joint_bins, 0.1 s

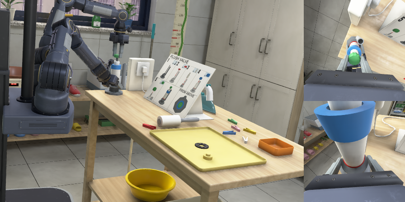R joints -78 81 -39 81 -23 -14 55, 474 337 44, 60 58 -55, 70 -72 0, 79. L joints 27 20 29 81 -30 83 -146, 474 338 224, 0 0 -100, 49 -87 0, 36. Torso joints 437. Base. Camera -144 -1798 566, 36 90 -26, 93 -34 12

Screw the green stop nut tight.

128 128 128 128 128 128 128 158 128 128 128 128 128 128 123 120 128 128 128 128
